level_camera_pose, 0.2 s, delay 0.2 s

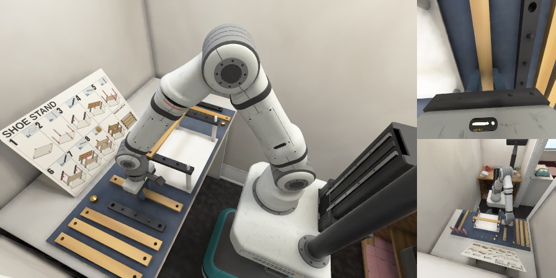R -190 682 352, 0 100 0, -38 0 -93, 27. Base. Camera 1572, 4 74 67, 100 -6 0
R453670338500600500462500407027 B500500500

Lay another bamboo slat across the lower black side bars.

R452650339500600500462500408017
